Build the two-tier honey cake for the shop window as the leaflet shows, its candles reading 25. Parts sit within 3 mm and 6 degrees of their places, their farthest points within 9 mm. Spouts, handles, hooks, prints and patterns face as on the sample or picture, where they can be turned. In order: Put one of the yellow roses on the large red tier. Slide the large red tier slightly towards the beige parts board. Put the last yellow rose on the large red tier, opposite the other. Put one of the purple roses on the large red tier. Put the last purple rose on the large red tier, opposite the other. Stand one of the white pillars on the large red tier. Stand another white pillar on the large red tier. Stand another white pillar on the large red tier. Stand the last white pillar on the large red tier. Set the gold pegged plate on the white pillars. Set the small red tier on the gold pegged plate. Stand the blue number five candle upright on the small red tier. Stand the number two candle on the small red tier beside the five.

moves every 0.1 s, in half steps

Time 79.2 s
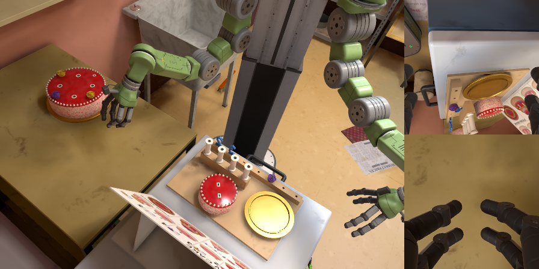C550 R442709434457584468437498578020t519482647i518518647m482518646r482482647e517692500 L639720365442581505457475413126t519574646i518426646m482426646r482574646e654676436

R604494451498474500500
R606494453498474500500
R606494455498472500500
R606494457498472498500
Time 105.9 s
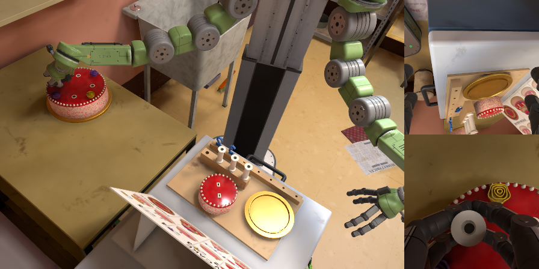C550 R373720496454578541568502573000t518495645i518506645m482514645r482485645e474672496 L639720365442581505457475413126t519574646i518426646m482426646r482574646e654675436

R502544502
R502540502
R502542502
R502542502t500509495i500486493m500484494r500515495
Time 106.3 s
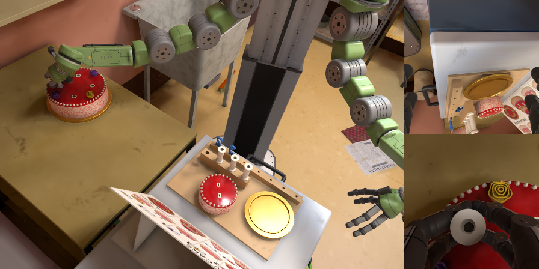C550 R373721496452578541568503573000t518495645i518506645m482514645r482486645e474673496 L641721366441581505458475413126t519574646i518426646m482426646r482574646e654675436

Rt500501499i500496498m500494499r500505499
Rt500507496i500489494m500486496r500512496
Rt500507497i500490495m500487497r500511497
Rt500507497i500491496m500487497r500511497
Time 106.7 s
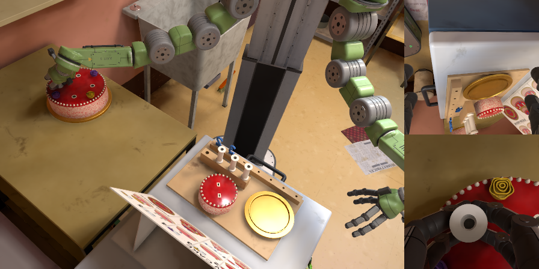C550 R373722495453578541568502573000t518494646i518506645m482515645r482484646e474673496 L640721365442581505458475413126t519574646i518426646m482426646r482574646e654675436

Rt500508497i500489495m500486496r500512496
R500526506t500509496i500488494m500485495r500513495
R498518506t500510495i500486493m500484494r500515494
R498510506t500507496i500489494m500486495r500513495
R500502506t500496499i500501498m500495499r500504498
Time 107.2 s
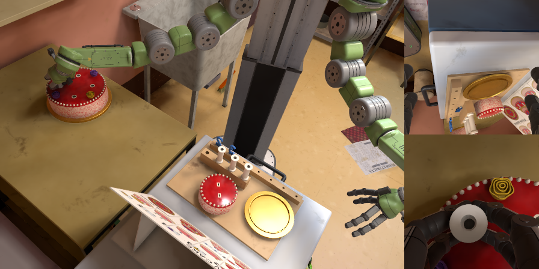C550 R373722495454579541568502573000t518495646i518506645m482515645r482484646e474673496 L640721365442581505457475413126t519574646i518426646m482426646r482574646e654675436

R500500506t500484501i500514501m500506501r500494500
Rt500481501i500519502m500510501r500491501
R500500504m500511501r500489501
Rm500511502r500493501
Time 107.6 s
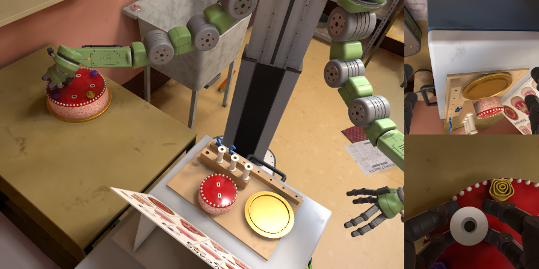C550 R373722495454579541568502573028t518477646i518521646m482521645r482477646e474673497 L639720365442581505457475413126t519574646i518426646m482426646r482574646e654675436

Rm500509502r500497501
Rm500507502
Rr500501500
R502492504
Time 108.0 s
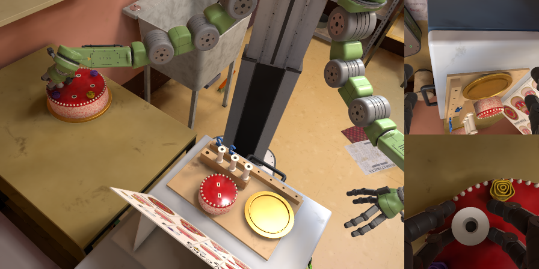C550 R373722495454579541568502573034t518475646i518525647m482526646r482474647e474673496 L639720365442581505457475413126t519574646i518426646m482426646r482574646e654675436

R502480504
R502454504m500501500
R502426502m500497499
R512410493500498500500t500501500i500498500m500496499r500502500
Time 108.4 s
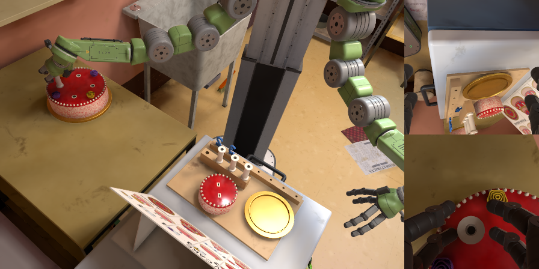C550 R373711496454579541568502573034t518475646i518525647m482528647r482475647e474671497 L639720365442581505457475413126t519574646i518426646m482426646r482574646e654675436

R527408481500492500500t500505499i500492498m500491498r500508498
R552430462500482500500t500501500i500499500m500499500r500501500
R576462445500472500500i500502500m500499500r500498500
R591490434500466498500t500498501r500496501
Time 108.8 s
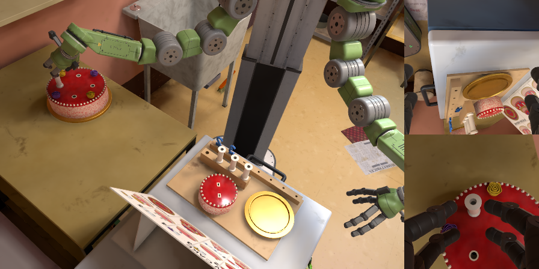C550 R384700486448578533556503583030t518477646i518523646m482524646r482477646e482673496 L639720365442581505457475413126t519574646i518426646m482426646r482574646e654675436

R597498432502462498500
R597500432502462498500
R597502434500464498500
R597502436500464498500
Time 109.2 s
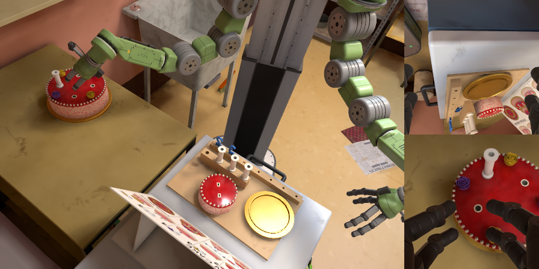C550 R404699472441578519533502595032t518476647i518524646m482524646r482476647e499683496 L639720365442581505457475413126t519574646i518426646m482426646r482574646e654675436

R597502438500462498500
R599502438500462498500
R599500440500464498500
R602500441500464498500
